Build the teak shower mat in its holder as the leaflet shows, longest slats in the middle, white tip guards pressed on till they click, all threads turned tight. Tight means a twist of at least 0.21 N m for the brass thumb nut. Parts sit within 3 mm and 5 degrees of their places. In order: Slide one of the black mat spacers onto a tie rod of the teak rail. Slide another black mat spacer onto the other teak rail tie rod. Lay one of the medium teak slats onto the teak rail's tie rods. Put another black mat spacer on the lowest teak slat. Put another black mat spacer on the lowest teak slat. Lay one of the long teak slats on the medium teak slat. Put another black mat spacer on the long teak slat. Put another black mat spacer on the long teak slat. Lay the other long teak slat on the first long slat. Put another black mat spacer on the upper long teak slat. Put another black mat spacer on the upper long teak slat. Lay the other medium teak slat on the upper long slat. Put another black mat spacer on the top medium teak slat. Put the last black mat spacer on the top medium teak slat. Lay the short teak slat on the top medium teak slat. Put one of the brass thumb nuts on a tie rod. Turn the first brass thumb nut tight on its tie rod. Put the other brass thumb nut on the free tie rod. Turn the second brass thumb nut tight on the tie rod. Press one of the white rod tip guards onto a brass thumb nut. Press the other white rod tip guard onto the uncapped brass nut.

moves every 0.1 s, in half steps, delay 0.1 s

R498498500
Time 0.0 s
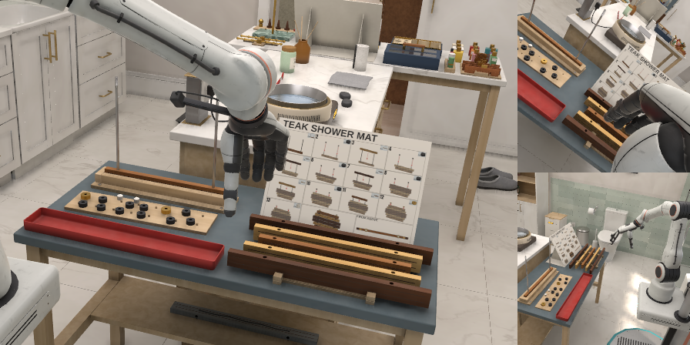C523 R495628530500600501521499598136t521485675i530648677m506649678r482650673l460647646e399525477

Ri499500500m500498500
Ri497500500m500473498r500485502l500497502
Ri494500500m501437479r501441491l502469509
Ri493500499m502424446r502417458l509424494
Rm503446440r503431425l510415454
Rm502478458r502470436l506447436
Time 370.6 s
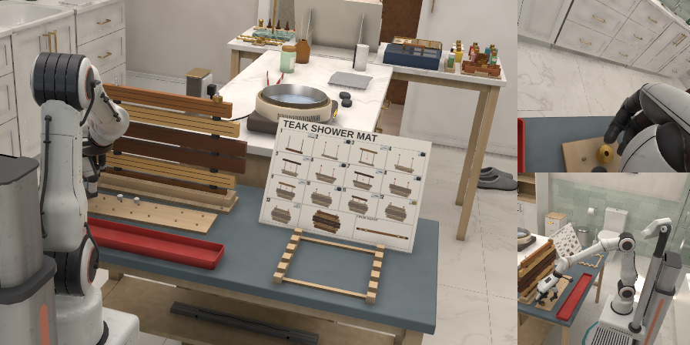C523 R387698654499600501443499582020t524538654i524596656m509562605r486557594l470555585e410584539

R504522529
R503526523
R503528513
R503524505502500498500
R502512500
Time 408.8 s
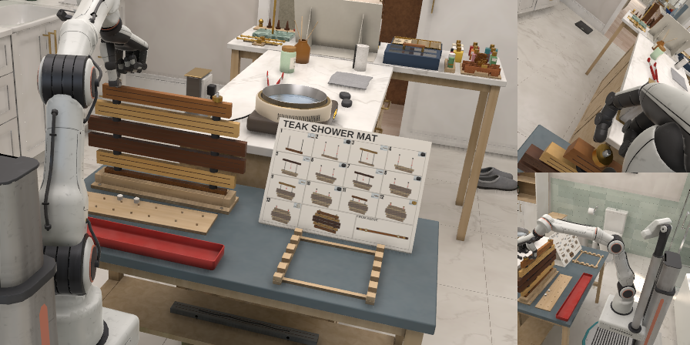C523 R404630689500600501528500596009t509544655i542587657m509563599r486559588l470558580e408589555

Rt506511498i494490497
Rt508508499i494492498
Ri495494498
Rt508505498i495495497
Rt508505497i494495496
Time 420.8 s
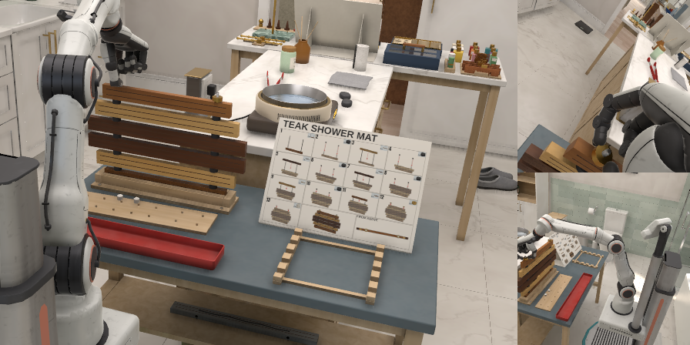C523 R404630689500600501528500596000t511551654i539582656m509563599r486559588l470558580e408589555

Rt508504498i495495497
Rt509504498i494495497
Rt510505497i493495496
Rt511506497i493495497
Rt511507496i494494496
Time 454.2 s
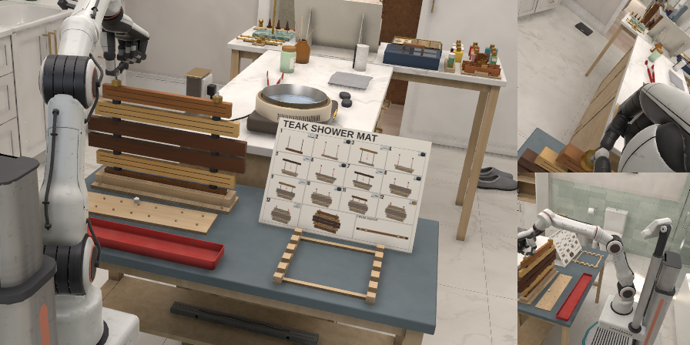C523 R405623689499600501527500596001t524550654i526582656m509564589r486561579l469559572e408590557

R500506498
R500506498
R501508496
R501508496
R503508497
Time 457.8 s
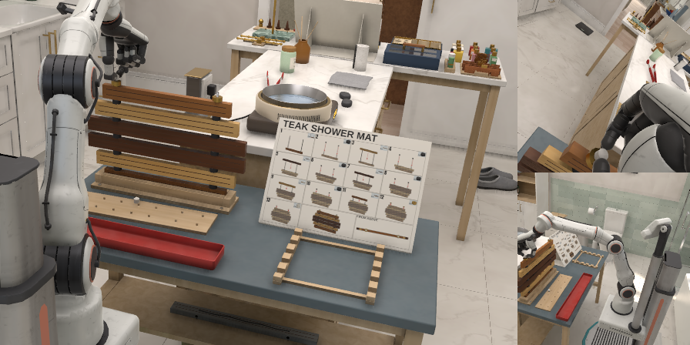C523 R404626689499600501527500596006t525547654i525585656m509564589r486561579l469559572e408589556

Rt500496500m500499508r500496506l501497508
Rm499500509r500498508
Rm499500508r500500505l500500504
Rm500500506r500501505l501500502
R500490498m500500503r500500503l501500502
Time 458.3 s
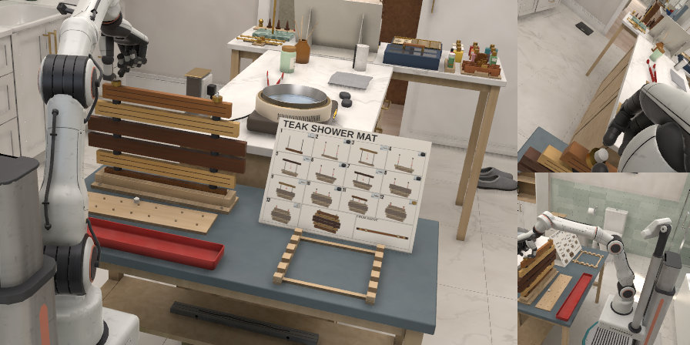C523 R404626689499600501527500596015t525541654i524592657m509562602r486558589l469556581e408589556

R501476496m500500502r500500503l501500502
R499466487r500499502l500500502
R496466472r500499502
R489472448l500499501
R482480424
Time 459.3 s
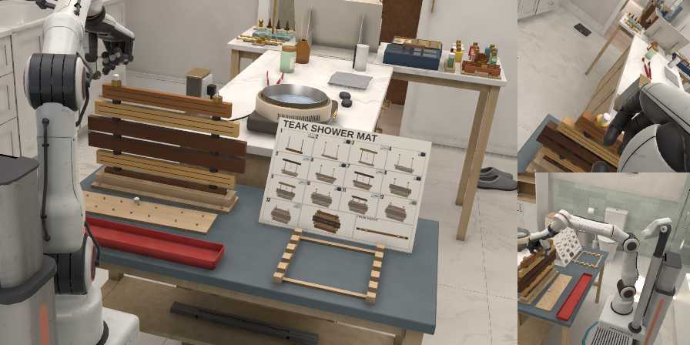C523 R399620665499600502530498596011t525544654i525590656m509562604r486557593l470555584e408583532

R521592486496524499500t500499501i500500501m500500501r500500501l500500501
R524602493498526500500t499497502
R526602493500526500500t499495502m500500503r500500503
R526602491500526500500m500501501
R526604493500526500500
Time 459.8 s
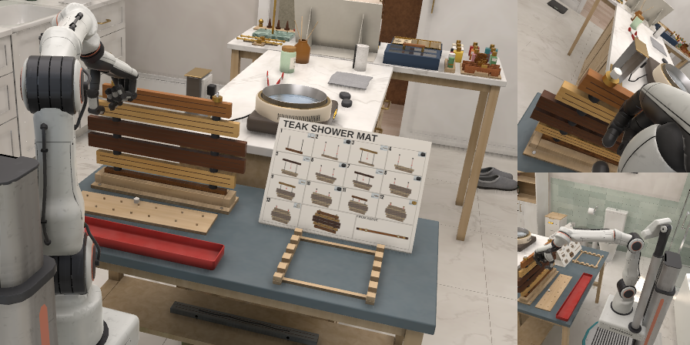C523 R403644661499600501549500587011t524544655i525590657m509561605r486557594l470555585e409583527

R526604493500526498500
R528604494500526498500
R526602493500526498500
R526604493500526498500
R526602493500524498500
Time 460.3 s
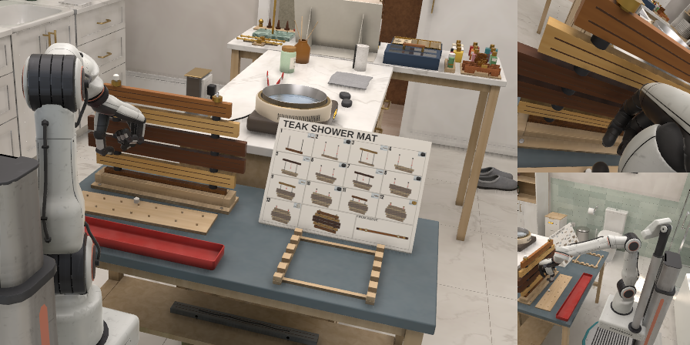C523 R410673659499600501569500572012t524543654i525590657m509562605r486557594l470555585e408583533

R524594493500522500500
R522580493500520500500
R515558495500516498500
R509536496500510498500
R505516497
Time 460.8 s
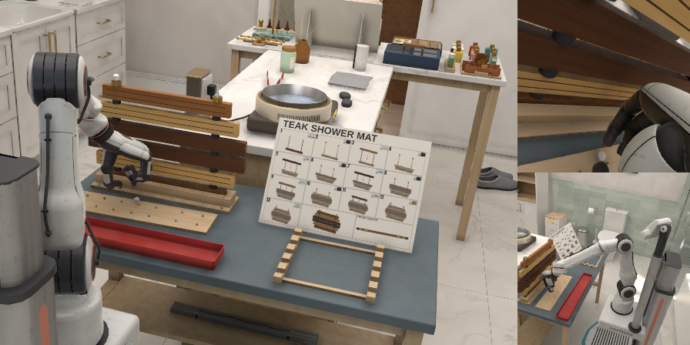C523 R416696658499600500582501557012t524543654i525590657m509562605r486557594l470555585e407585543

hold
hold
hold
R513506499
R525514499
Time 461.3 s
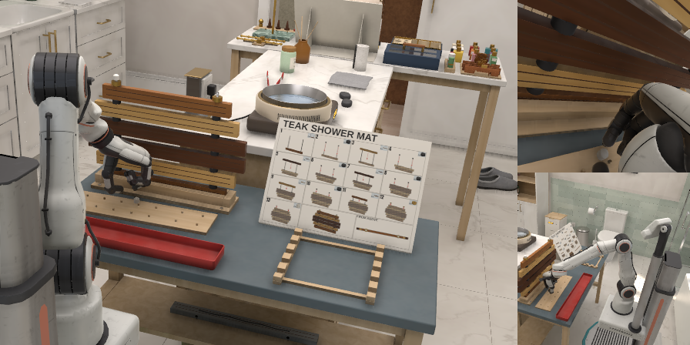C523 R417699658500600501583500556012t524543654i525590657m509562605r486557594l470555585e406586545

R529522498
R525526497
R517528498
R509524498
R502512498
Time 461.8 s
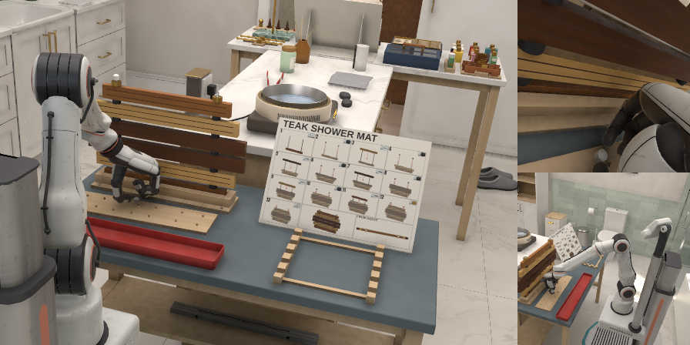C523 R423705658499600500583500556012t524543654i525590657m509562605r486557594l470555585e407586547

hold
hold
Rt500504500i500497500
Rt500506500i500495500
Ri500494500
Ri501494499
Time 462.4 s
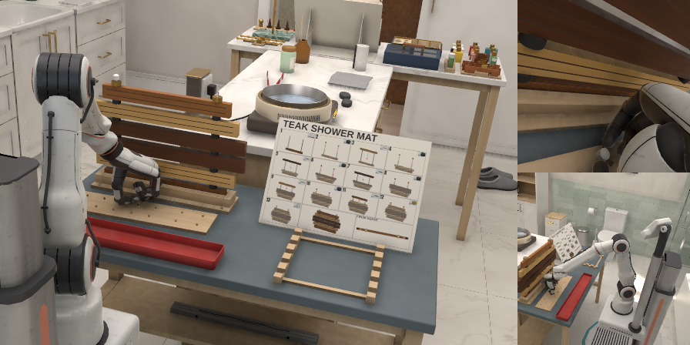C523 R423706658500600501583500556008t524546655i525588657m509562605r486557594l470555585e407587548

Rt500502500i501494499
Ri500498500
Rt500501499i500497499m500500499r500500499l500500499
Rt501504497i501494496m500500495r500500496l501500496
Rt501508495i502490494
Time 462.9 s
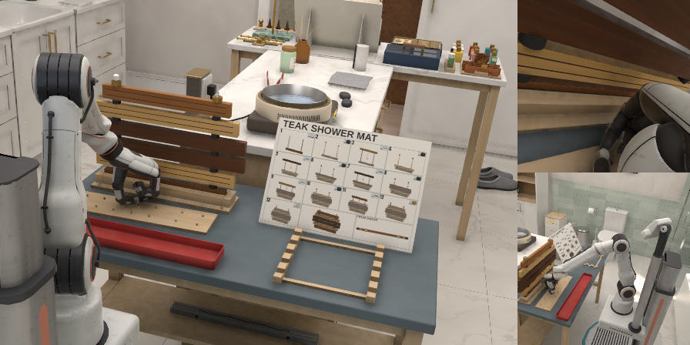C523 R423706658500600501583500556003t524549655i525583657m509562605r486557594l470555585e407587548

Rt501508496m500500495r500500496l501501496
Rt501509497i501491497m500500496r500500496l501501496
Rm500500496r500500496
Rm500500496r500501496l500501497
R500496498i502491496m500500496r500501496l500501497
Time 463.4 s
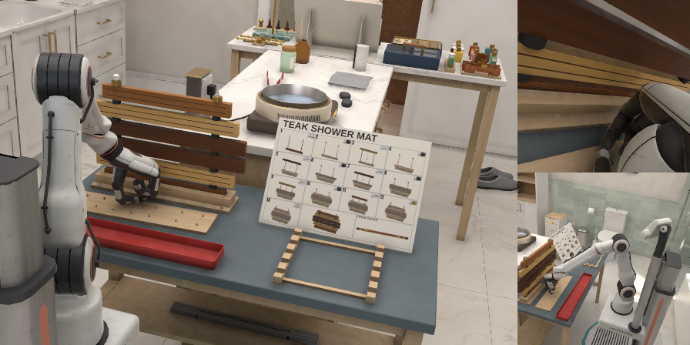C523 R423706658500600501583500556001t524550654i526581656m509562597r486557587l470556578e407587548

R500484498m500500496r500501496l500501497
R502468498m500500496r499501496l500501497
R507454497
R513446497500496500500m500501497r499502498l500501498
R526436493500488500500
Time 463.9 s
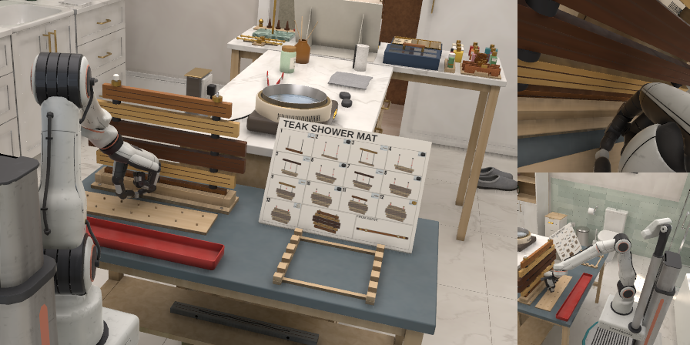C523 R423701657500600501583500556001t524550654i526581656m509562591r486558581l469558573e408586545

R541428489500484502500
R552420485500482502500m500501499r500502499l500501500
R557414484500478500500
R557412484500478500500
R557414484500480500500
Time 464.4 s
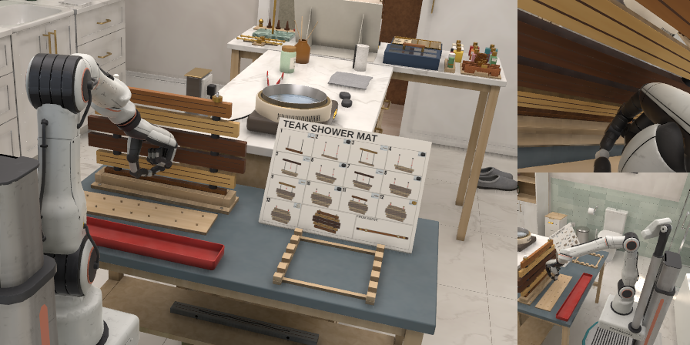C523 R434681655499600501573500568002t524550654i526581656m509564589r486561580l469560572e410583531

R557414484500480498500
R557414484500478498500
R557412484500478500500
R557414484498478500500
R556414486498478500500
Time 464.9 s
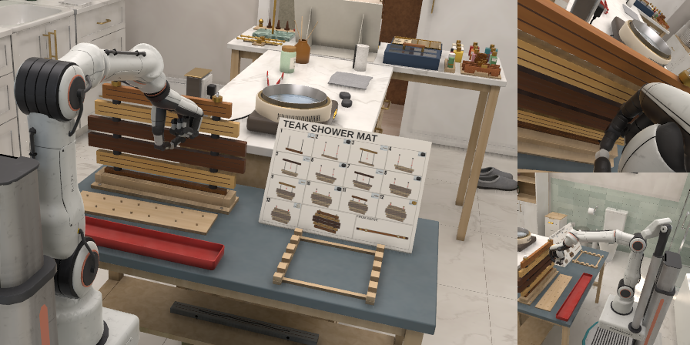C523 R449658650499600501558499581002t524550654i526581656m509564589r486561580l468560572e410583520

R556416486500478500500
R557414484500478498500
R556414486500480498500
R556420496500480500500
R556430506500482500500
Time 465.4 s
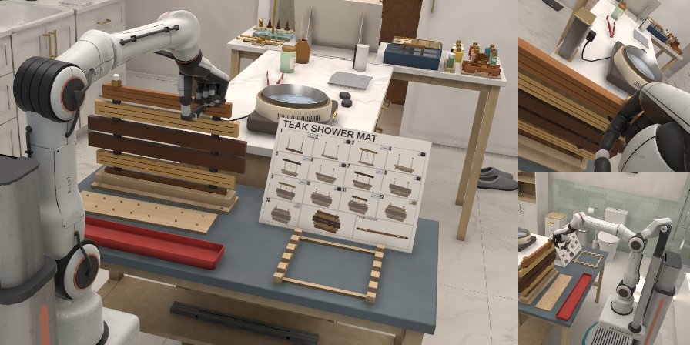C523 R464634646500600501540499592002t524550654i526581656m509564589r486561580l468560572e410583522

R548448523498486500500
R539466537498490500500
R528484549500494500500t502509496
R523494552
R519500555
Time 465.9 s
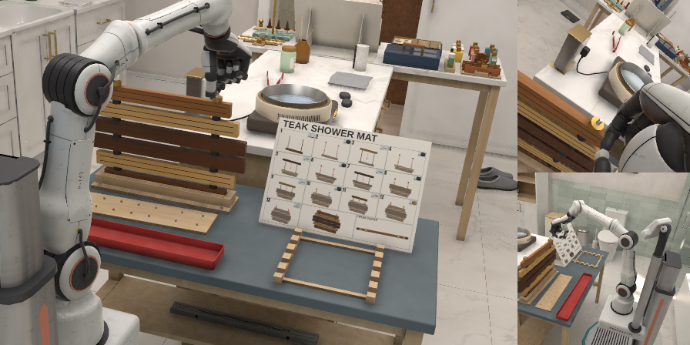C523 R476621654500600501528499596002t524550654i526581656m509564589r486561580l468560572e419584536

R517504555500500500500
R512504548
R508504537
R504500519
hold
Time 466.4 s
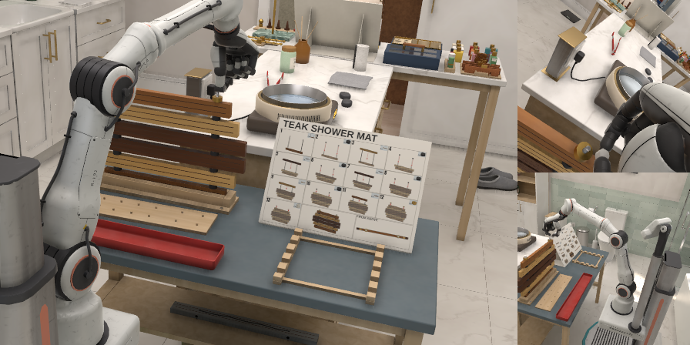C523 R480622667500600500528500596002t525550654i526581656m509564589r486561580l468560572e426589549

hold
hold
R498500498502500500500
R494500499
R492498500
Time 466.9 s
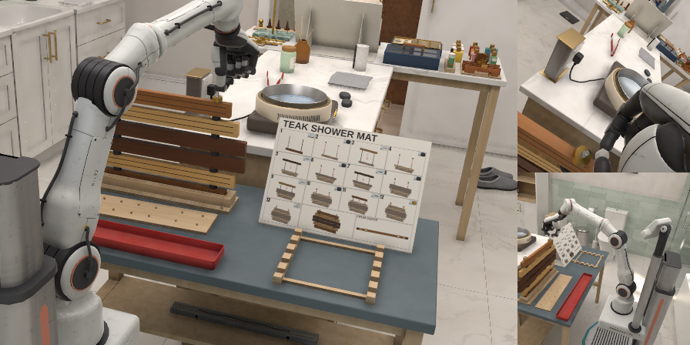C523 R481622668500600501528499596002t525550654i526581656m509564589r486561580l468560572e426589549

R490498500
R490498500
R490498500
R490498500
R490500500
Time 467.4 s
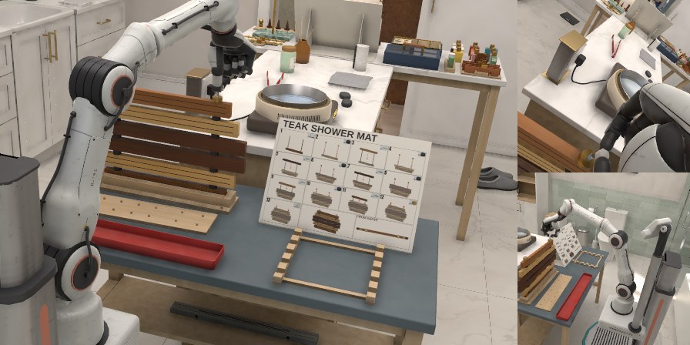C523 R478623669500600501528499596002t525550654i526581656m509564589r486561580l468560572e425588549

R492502500500498500500
R494506499
R498508500
R498508498
R500508498
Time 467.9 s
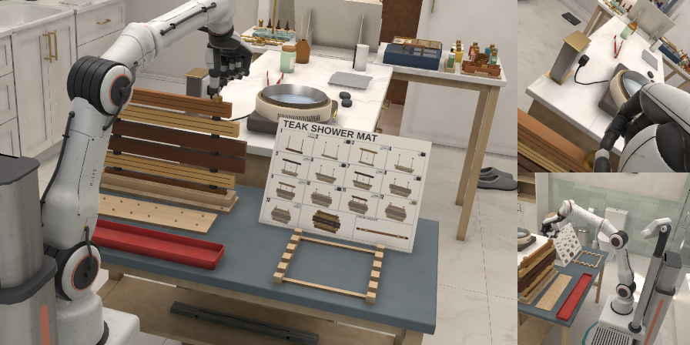C523 R477624669500600501527499596002t525550654i526581656m509564589r486561580l468560572e425588548

R500508498
R500508498
hold
hold
hold
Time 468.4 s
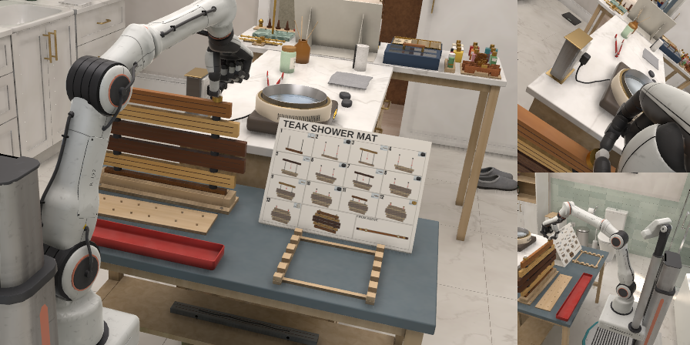C523 R477626669500600501527499596002t525550654i526581656m509564589r486561580l468560572e425588548

hold
R498500498
hold
hold
R498506498t503510497i501491495
R498512498t503510496i501490494
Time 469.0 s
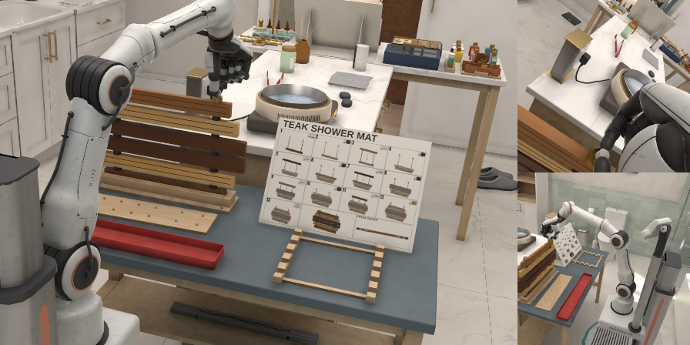C523 R476626669500600501527499596002t525550654i526581656m509564589r486561580l468560572e424588548

R498516498
R500520498i502491496
hold
hold
R498504498
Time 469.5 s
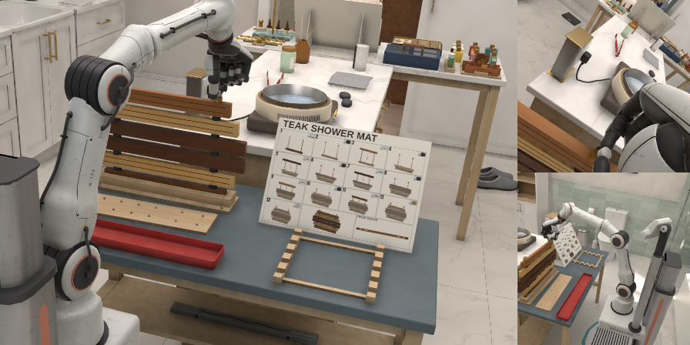C523 R477628669500600501527499596001t526550653i526580654m509564589r486561580l468560572e424587547

R498496498
R498490500
R498486500
R498488498
Rt501512495i502489495
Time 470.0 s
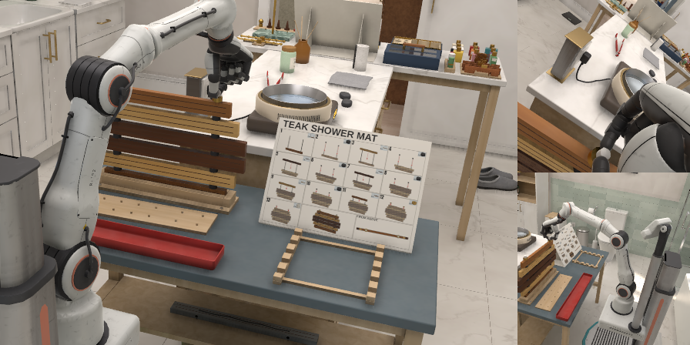C523 R477627669499600501527499596002t526549654i526581656m509564589r486561580l468560572e424588548

hold
hold
R498498498
hold
hold
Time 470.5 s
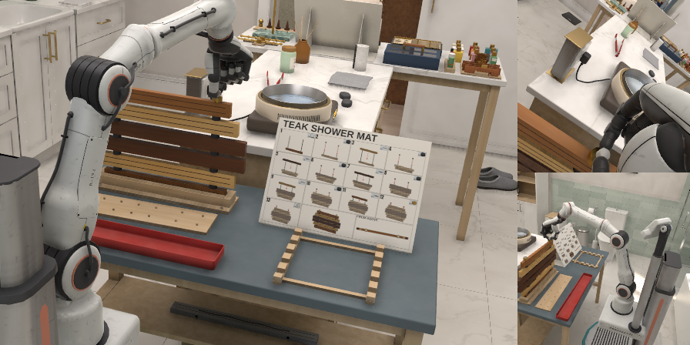C523 R476627669500600501527499596002t526550655i527581657m509564589r486561580l468560572e424588547

hold
R498498498
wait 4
R500494498t500506498i500495498
R498492500t500499500i500499500
R498490498i500501500
Rt500499499i500502499
R500496498t500499499i500502499
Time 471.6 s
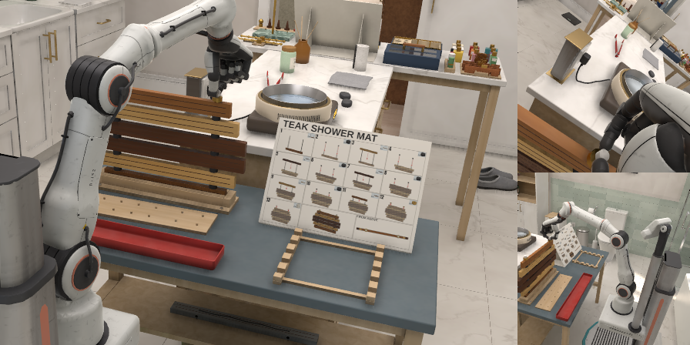C523 R476626669500600501527499596004t526548655i527583657m509564589r486561580l468560572e424588547

Rt500497499i500503499
Rt500494500i499507500m500498507r500498506l500500503
Rt499496500m500499508r500498505l501497507
Ri499504500m500499508r500496506l502495506
Ri499501500m499500509r500499507l501497506
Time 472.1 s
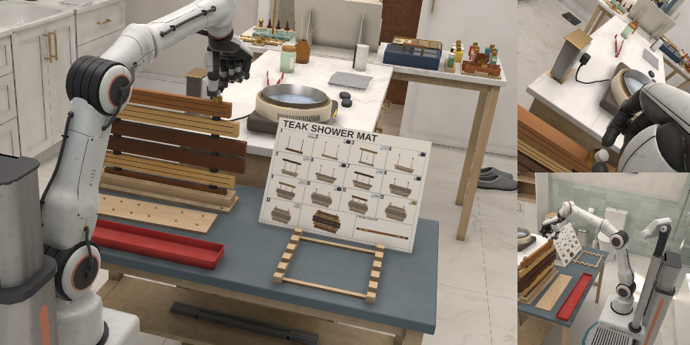C523 R476626669500600501527499596013t525543654i526590657m509563596r486559585l469558577e424588548

Rm499499508r500499506l500501504
Rm500500506r500501505l500501504
R498488498r500500503
R498474498r500500502
R499460496l501499501
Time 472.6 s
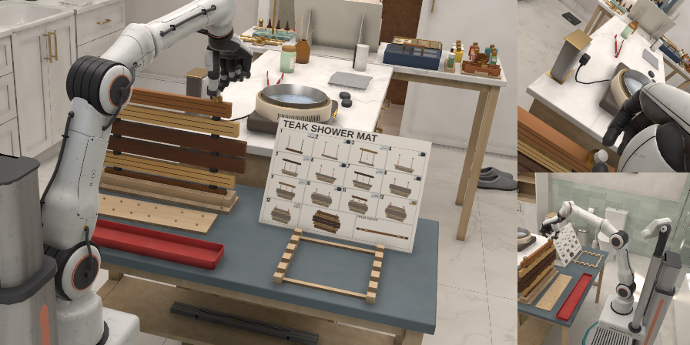C523 R476625669500600501527499596013t525542654i525591657m509562605r486557593l469556584e425588548

R498454491r500500501
R495458476
R489470455
R482478431
R476484411i500501500
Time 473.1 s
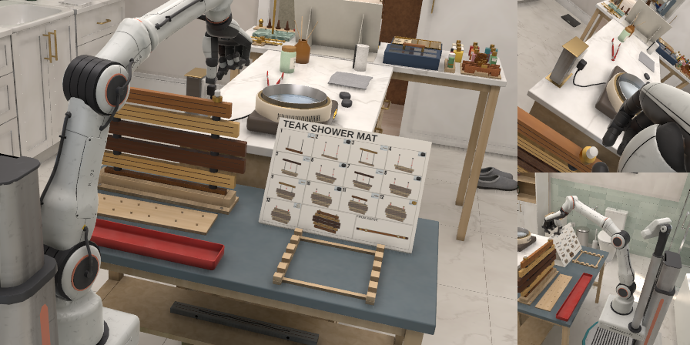C523 R475615662500600501527499596013t525542654i525591657m509562605r486557594l470555585e424587546

R475490400t499494500i499506500
R473492400t498488502i498511501
R474496404t495485511i497512508
R478496411
R481498426i499506507
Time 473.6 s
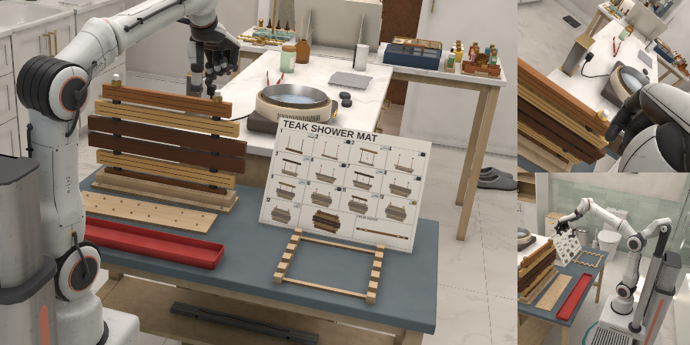C523 R467614637500600502527498596033t521529662i522603662m509562605r486557594l470555585e411583523

R487498448t500499502
R492500470t501500500
Rt501500500
Rt501499500
hold
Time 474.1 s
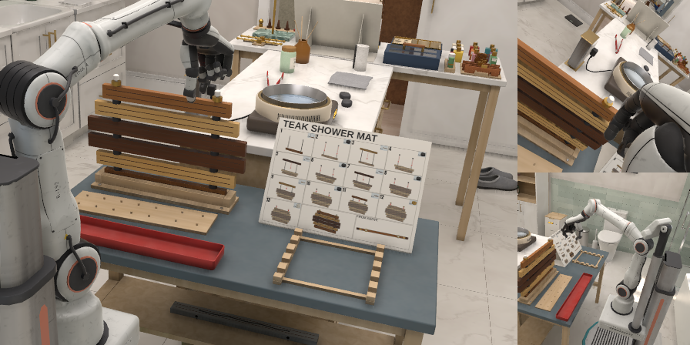C523 R465613627500600502527498596037t521526665i522608667m509562605r486557594l470555585e404583514

hold
R500500498
hold
hold
hold
